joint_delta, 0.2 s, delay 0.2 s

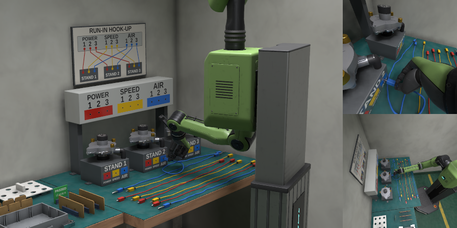R joints 9 29 93 -90 113, 499 -426 47, 43 10 -90, -25 -94 -23, 0, tips 17 39 124, 20 54 126, 7 44 69, -10 41 61. Torso joints 714. Base. Camera -567 1564 733, 46 -86 -21, -88 -47 -1

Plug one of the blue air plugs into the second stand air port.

R518496480509490500t499508498i497491497m500500499r500501499
